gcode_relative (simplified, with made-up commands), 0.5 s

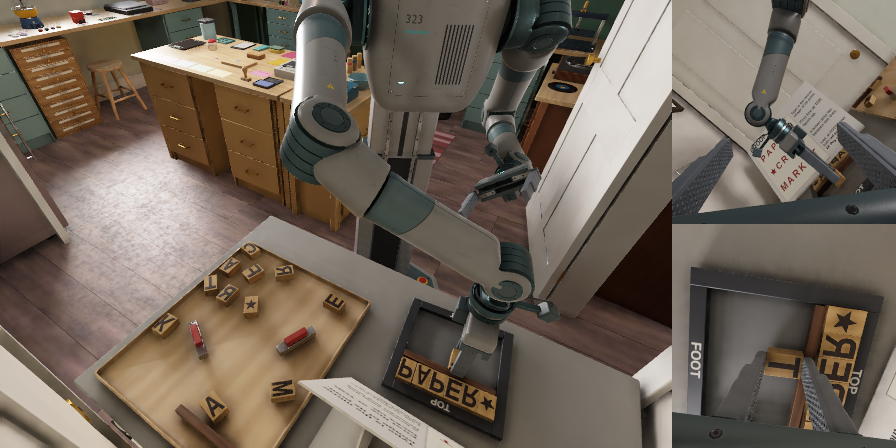R 621 37 877, 0 -1 -100, 90 -43 0, 44. L 360 129 1059, 83 -54 15, -32 -67 -67, 128. Base. Camera 968 -223 1530, -75 1 -66, 0 100 2

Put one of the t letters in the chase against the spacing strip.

T1 G91 G1 X1.8 Y-0.8 Z-1.4 A0.0 B0.0 C0.0 S34.0
